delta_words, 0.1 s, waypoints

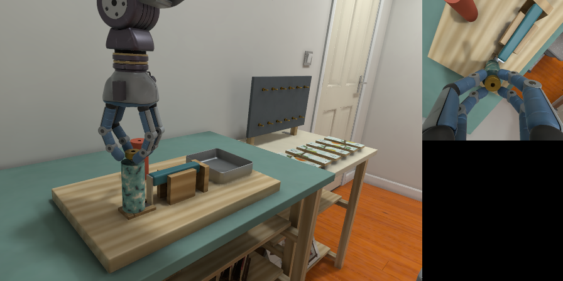R -137 186 510, 0 100 0, 98 0 -20, 18, tips 19 -17 147, 18 17 147, -18 17 147, -18 -17 147. Base. Camera 347, 2 29 96, 100 -6 0

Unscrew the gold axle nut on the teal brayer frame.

R right 0 tipaway 0 close 8t500505500i500495500m500495500r500505500 B500500500
